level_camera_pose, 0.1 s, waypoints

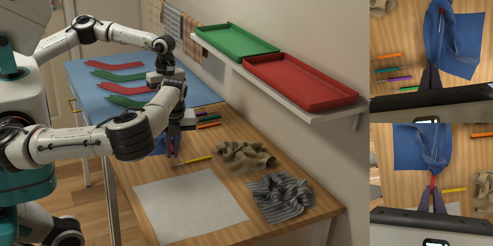R -37 725 1077, -3 96 27, 99 0 13, 10. L -59 723 1309, 3 100 -8, -92 0 -38, 2. Base. Camera 1554, 0 50 87, 100 0 0
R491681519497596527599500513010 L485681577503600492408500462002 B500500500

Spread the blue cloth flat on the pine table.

R491681519497597526599500513000 L485680579503600492408500461002
